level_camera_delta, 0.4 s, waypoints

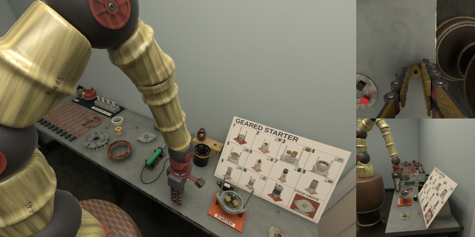R 19 674 373, 0 100 0, -50 0 -87, 20. Base. Camera 710, 1 60 80, 100 -2 0

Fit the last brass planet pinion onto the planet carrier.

R539369497515500479490 B500500500
